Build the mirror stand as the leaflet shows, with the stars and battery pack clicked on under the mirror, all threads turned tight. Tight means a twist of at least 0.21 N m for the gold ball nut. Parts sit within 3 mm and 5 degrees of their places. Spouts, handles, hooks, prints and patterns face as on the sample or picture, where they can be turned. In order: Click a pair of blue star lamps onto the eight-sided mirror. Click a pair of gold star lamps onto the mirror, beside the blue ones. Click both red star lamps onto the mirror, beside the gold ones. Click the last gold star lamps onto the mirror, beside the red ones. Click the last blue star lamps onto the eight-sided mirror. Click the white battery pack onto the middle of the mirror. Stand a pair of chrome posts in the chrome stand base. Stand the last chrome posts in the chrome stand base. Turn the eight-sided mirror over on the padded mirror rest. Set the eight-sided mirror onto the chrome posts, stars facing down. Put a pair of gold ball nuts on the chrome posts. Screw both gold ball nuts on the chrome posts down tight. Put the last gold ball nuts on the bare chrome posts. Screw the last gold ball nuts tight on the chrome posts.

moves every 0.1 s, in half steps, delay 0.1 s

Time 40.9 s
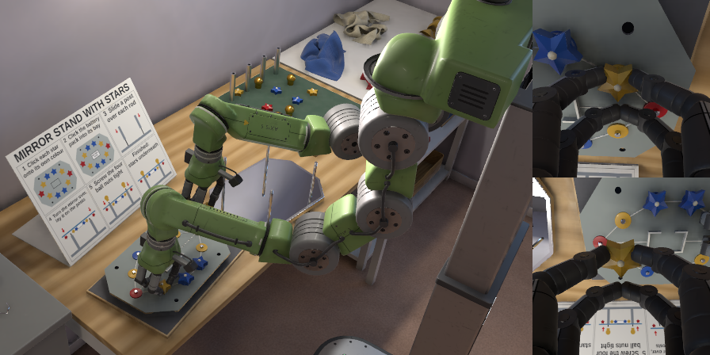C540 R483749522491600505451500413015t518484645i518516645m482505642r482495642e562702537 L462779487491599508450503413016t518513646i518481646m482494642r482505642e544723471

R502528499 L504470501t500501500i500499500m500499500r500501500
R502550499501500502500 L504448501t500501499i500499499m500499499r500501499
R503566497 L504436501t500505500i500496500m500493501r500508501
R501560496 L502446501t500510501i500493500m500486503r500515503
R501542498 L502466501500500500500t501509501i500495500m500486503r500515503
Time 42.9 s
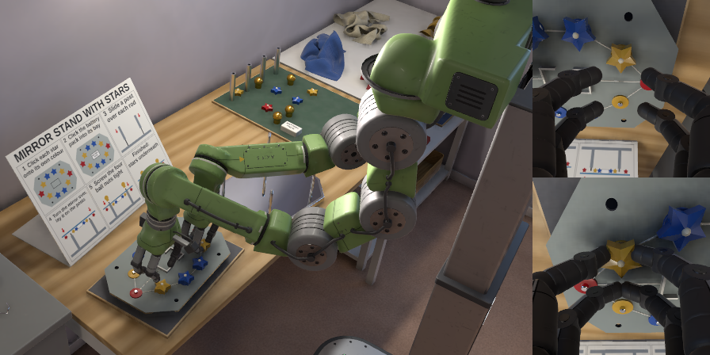C540 R482779522490599506450500413015t518484645i518516646m482505642r482495642e563708537 L463765488491599508450502414034t519525647i518475646m482475647r482525646e543720471

R504516501
R504516501
R506516502
R506516502
hold
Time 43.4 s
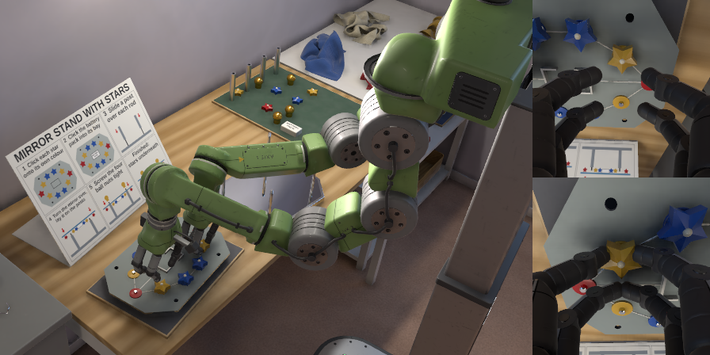C540 R482779522490599506451500413015t518485645i518516645m482505642r482495642e562708537 L463765488491599508450502414034t519525647i518475646m482475647r482525646e542720471

Ri500459475
R506514502t500522490i500468483m500478487r500522487
R506504502t500508497i500488496m500492496r500508496
R506492502t500499500i500500501m500501500r500499500
R506478502t500499500i500501500
R506460502t500498500i500501500m500501500r500499500
R504432499t500498500i500500499m500501500r500499500
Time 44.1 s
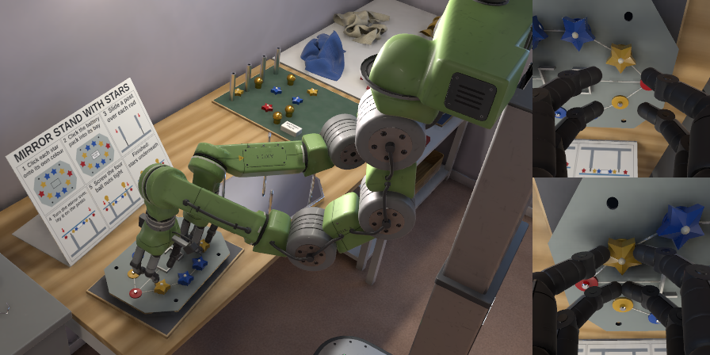C540 R482777522490599506451500413018t518483645i518518646m482507642r482493642e563708537 L462765487491599508450503414034t519525647i518475646m482475647r482525646e542720471

R504416499t500497501i500502500m500507502r500492502 L506496502
R502408501t500493501i500506500m500514503r500486503 L506494514
R503406503t500494501i500506500m500515503r500485503 L511492534500502500500
R508408517500496500500m500511502r500489502 L518486568498504501500
R516418538501488498500m500506501 L527480595498506501500
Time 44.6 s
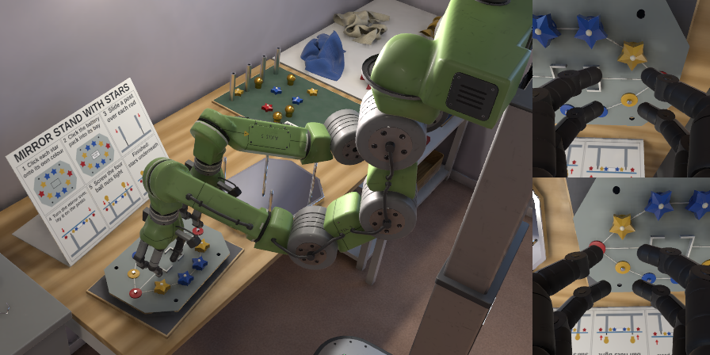C540 R482754522489599506451500413030t518476646i518523646m482520645r482480645e563705537 L464764492491599508449502414034t519525647i518475646m482475647r482525646e543720472

R534440576501474498500m500503501r500497501 L531476611500506500500
R555464607501460498500i500501501m500502501r500498501 L534476616500506500500
R574486614501452498500 L535478618500506500500
R587496604501450498500 L535476618500506500500
R598500586501448496500 L533476618501506498500
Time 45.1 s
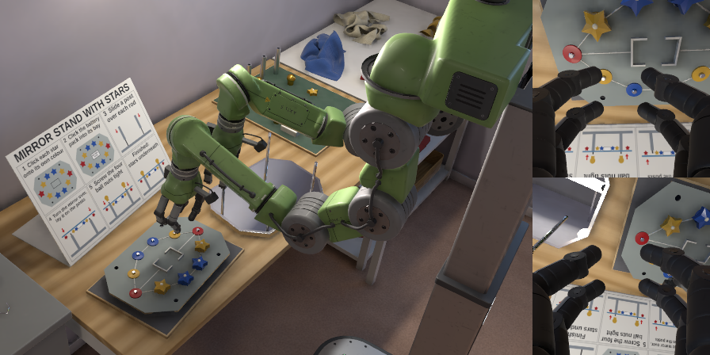C540 R495743545488599502480500402033t518475647i518525647m482525647r482475647e573707547 L472758523491599507444500417034t519525647i518475646m482475647r482525646e542719480

R608500568501448496500 L532476615500506500500
R621500549501448496500 L532476615500506500500
R631500531501450498500 L534476614500506500500
R634508513501452498500 L533478609500506500500
R625516500501456496500e616496487 L529478602502506501500
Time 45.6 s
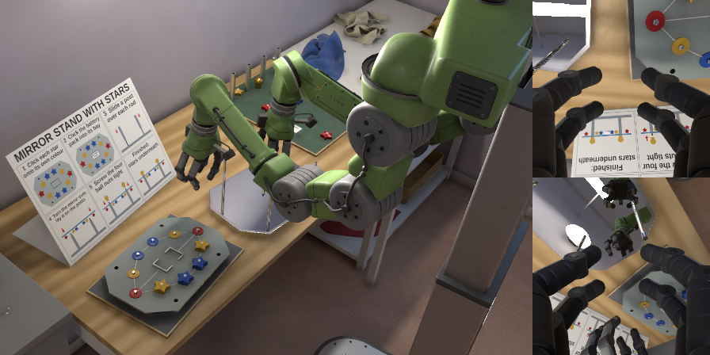C540 R525743559489599497527500404033t518475647i518525647m482525647r482475647e600711553 L480752554492600505440499420034t519525647i518475646m482475647r482525646e537713496

R582528496501472496500e577498491 L522482577502504499500
R534534497501488496500 L512490547
R509526498 L503498519502502501500
hold
L501498496
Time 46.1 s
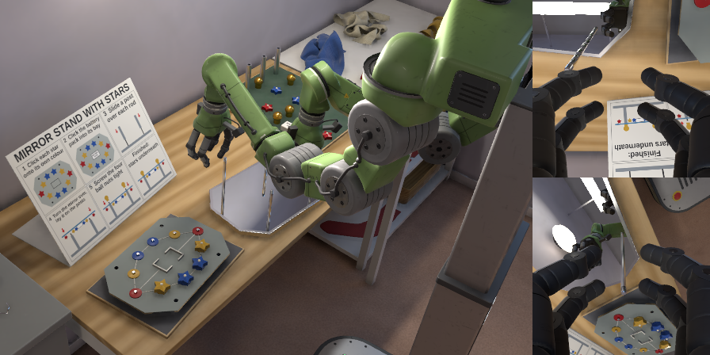C540 R540749559491600496543500410033t518475647i518525647m482525647r482475647e618712551 L484750569492600506438499422034t519525647i518475646m482475647r482525646e535708507

L503496497500500500500
hold
hold
hold
hold
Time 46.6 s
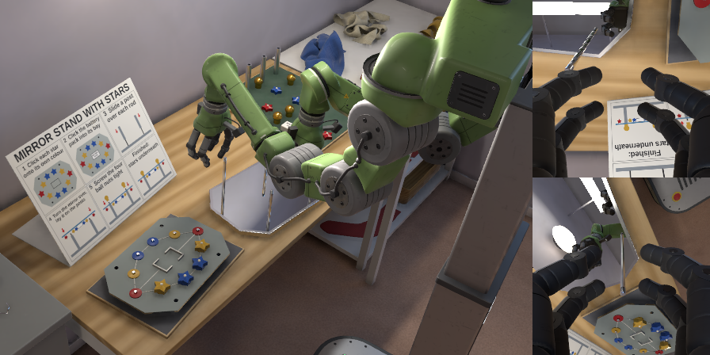C540 R540749559491600496543500410033t518475647i518525647m482525647r482475647e618712551 L484749569492600506438499422034t519525647i518475646m482475647r482525646e535708507

R499500498 L499500498
R499500496 L499500498
hold
R501500498
hold
L501500498
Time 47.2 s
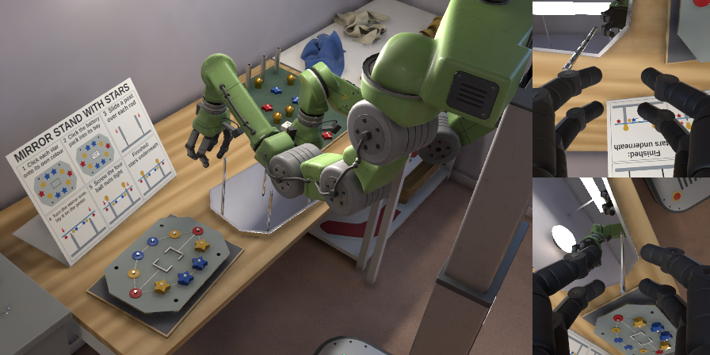C540 R540750558491600496543500410033t518475647i518525647m482525647r482475647e617712551 L483750569492600506438500422034t519525647i518475646m482475647r482525646e535708507

B502498497
B509494489
B519486476
B529478463
B537471452
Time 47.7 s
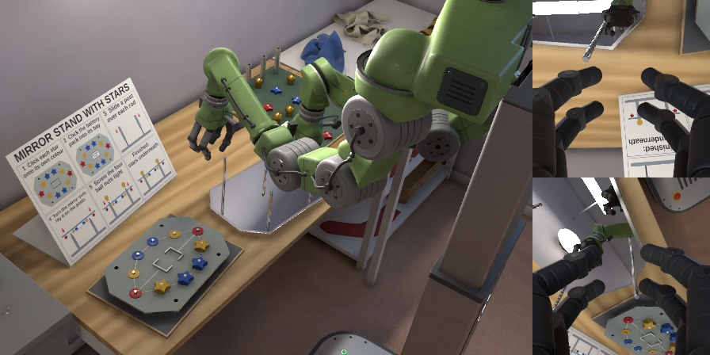C540 R540749566491600497538501408033t518475647i518525647m482525647r482475647e617712555 L485749579492599507434500425034t519525647i518475646m482475647r482525646e533708514

B543466444
B547462437
B550459433
B551459433
B549460435
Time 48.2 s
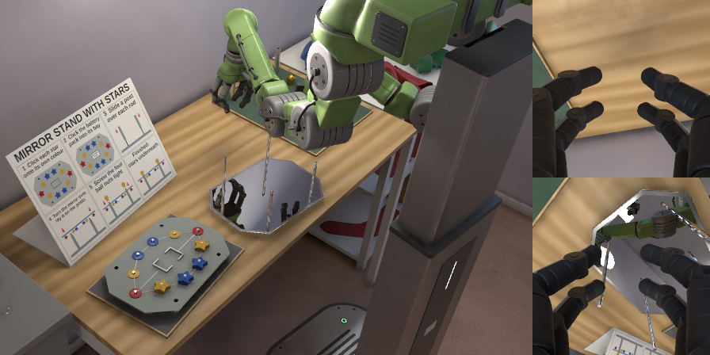C540 R548750612491600498517500401033t518475647i518525647m482525647r482475647e621712581 L497750637494600508419500442034t519525647i518475646m482475647r482525646e530708558

B545463438
B541467444
B535473454
B527479465
L498496491 B517487477
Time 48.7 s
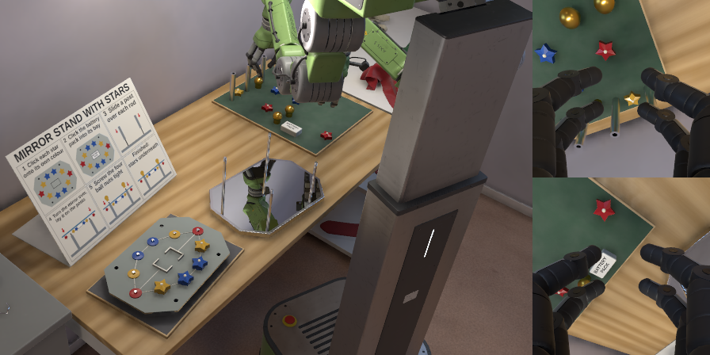C540 R566750649490600500496499400033t518475647i518525647m482525647r482475647e630712605 L520750685495600508409499459034t519525647i518475646m482475647r482525646e536708602

B508494490
hold
hold
hold
hold
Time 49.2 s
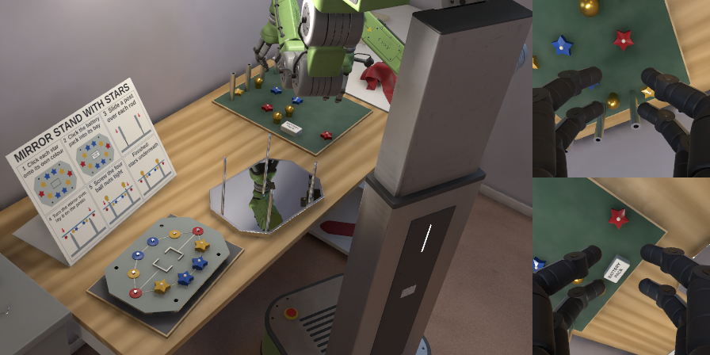C540 R568749653490600501494500400033t518475647i518525647m482525647r482475647e633712609 L524749689496599509408500462034t519525647i518475646m482475647r482525646e539708610

hold
hold
hold
hold
hold
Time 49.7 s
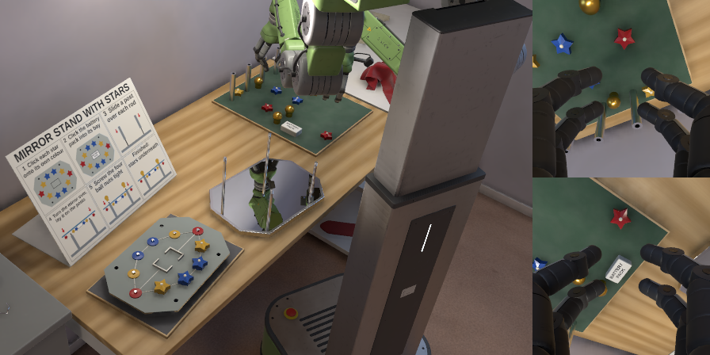C540 R568750654490600500493500400033t518475647i518525647m482525647r482475647e633712609 L524750690496600509408499462034t519525647i518475646m482475647r482525646e539708611

R499510498 L499510498
R498526499 L498526499
R500550500 L498548499
R498568499 L496566499
R499576498 L497576497
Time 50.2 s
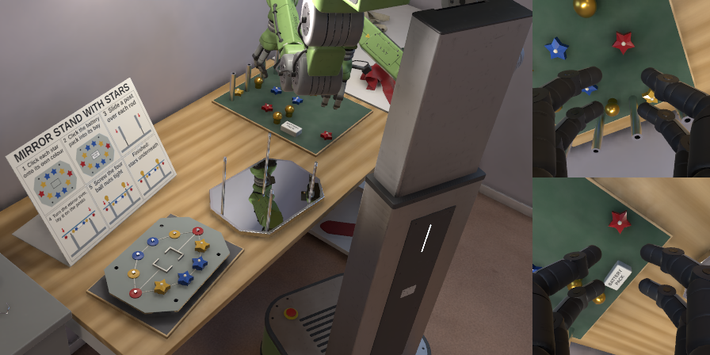C540 R568758654491600500494500400033t518475647i518525647m482525647r482475647e633715609 L524757690496600509408499462034t519525647i518475646m482475647r482525646e539710610

R499574498 L497574495502500499500
R499558498 L497558495
R499534498 L497534497
R501514498 L499514498
hold
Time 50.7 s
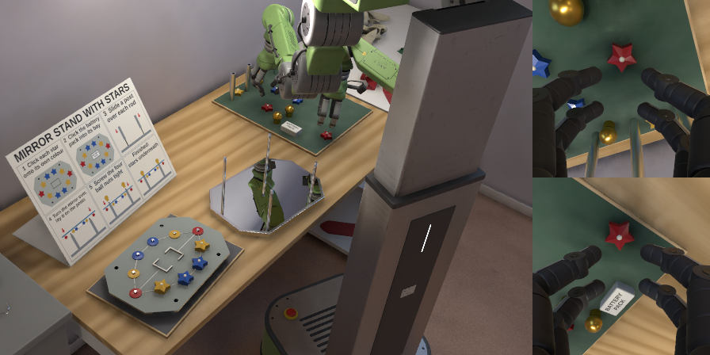C540 R567773653491600500493500400033t518475647i518525647m482525647r482475647e635721608 L523773689497600509408500462034t519525647i518475646m482475647r482525646e539715608

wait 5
L502498499
hold
hold
hold
R502514501502498501500 L501514498500498500500
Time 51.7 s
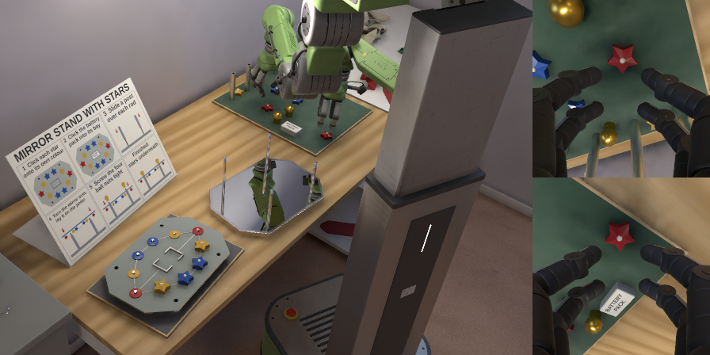C540 R567773654490600500493500400033t518475647i518525647m482525647r482475647e635721608 L523773690496599509408500462034t519525647i518475646m482475647r482525646e539715608

R502532501 L499532498
R500546500 L499544496500498500500
R500550500 L499548498
R500544500 L501546496
R502534499 L501534498
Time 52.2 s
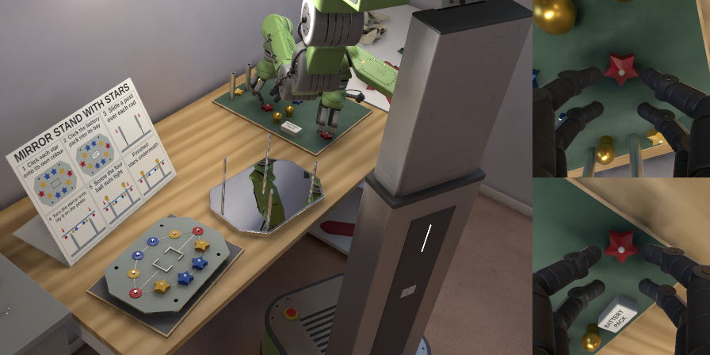C540 R567781654490600501494500400033t518475647i518525647m482525647r482475647e635723607 L523781689496600509408500461034t519525647i518475646m482475647r482525646e539716608

R502518499 L501518498
hold
hold
Rt500503500i500497500m500497500r500503500 Lt500497500i500502500m500503500r500498500
R501500498t500508500i500491500m500491500r500509500 Lt500492500i500508500m500508500r500493500
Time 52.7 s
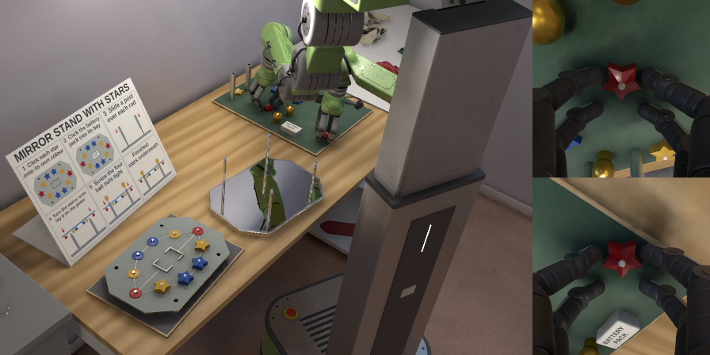C540 R568786654490600501494500400033t518475647i518525647m482525647r482475647e635724607 L523786689496600509408500461034t519525647i518475646m482475647r482525646e539716608

Rt500512500i500487500m500488500r500512500 Lt500488500i500511500m500512500r500489500
Rt500504499i500492498m500494498r500506498 L501500498t500490500i500512500m500511500r500489500
Rt500513495i500477491m500480492r500520492 Lt500489496i500516494m500516494r500485495
Rt500523488i500464480m500468482r500531482 Lt500480489i500531483m500528484r500473485
Rt500531483i500459474m500463476r500536476 Lt500471482i500542472m500535475r500465476
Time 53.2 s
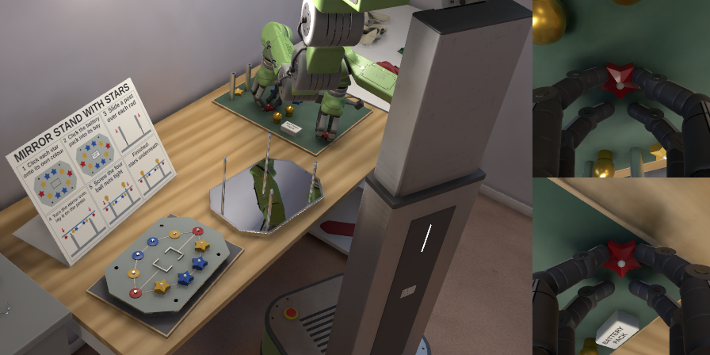C540 R568786654490600501494500400018t518483646i518517646m482513645r482488645e635724607 L523786689496599509408500461019t519516647i518481647m482488646r482512646e539716608

Rt500530483i500460475m500472481r500528481 Li500540475m500528481r500472481
Rt500530483i500459475m500471481r500529481 Lt500470483i500541474m500528481r500471481
Rm500472481 Li500541475r500472482
hold
L501496498
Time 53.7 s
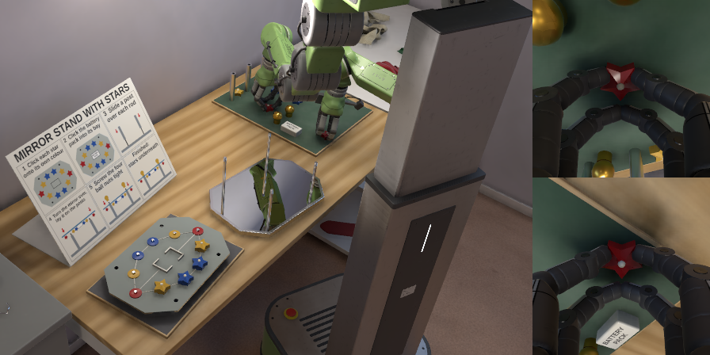C540 R568786654490600501494501400015t518485646i518517646m482505642r482495642e635724607 L523786689496600509408500461016t519515646i518483646m482496641r482505641e539716608

L501482498
L497464495
L487446480500498500500
R501496498 L472436459500496500500
R499482498 L453450433500494500500
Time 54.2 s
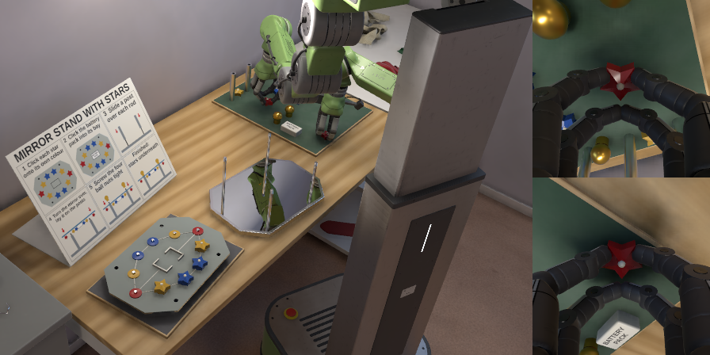C540 R568786654490600501494500400015t518485646i518517646m482505642r482495642e635724607 L521778687496599510408500460016t519514646i518483646m482496641r482505641e538717606

R497464497 L436468411498492499500
R481444495500506500500 L428480401498492501500
R460432495500514500500 L429482399498492501500
R427436494500526500500 L429484399498490499500
R400448493500536500500 L428482401498490499500
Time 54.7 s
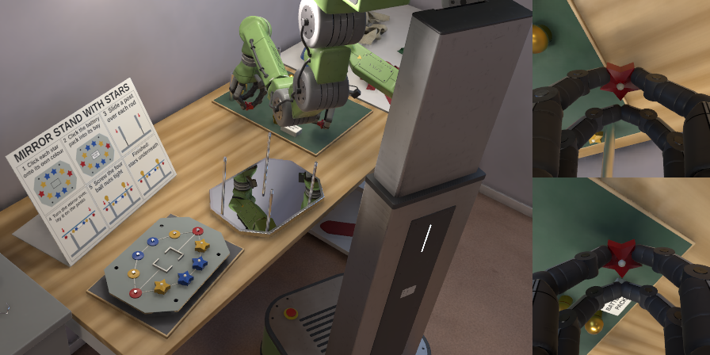C540 R561774654490599502487501401015t518485645i518517646m482505642r482495642e633722609 L504770663495599510411500454016t519514646i518483646m482496641r482505641e536722589

R389454489498542499500 L426482400498492501500
R387456489498542499500 L428482401498492501500
R387456489499540502500 L429482399498492499500
R387454489501540502500 L429482397498492499500
R389454489499542502500 L429482399498490501500
